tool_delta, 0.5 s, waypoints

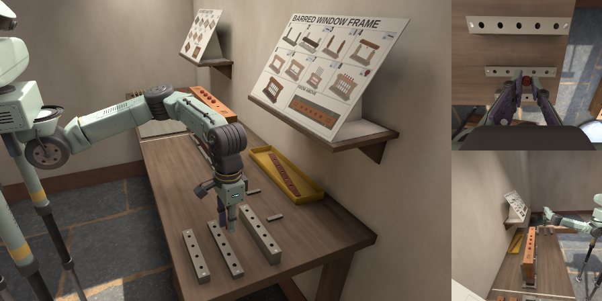R 7 512 544, 2 100 0, 38 -1 -92, 17. Base. Camera 622, 0 48 88, 100 0 0

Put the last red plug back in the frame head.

R532324405501504500494 B500500500
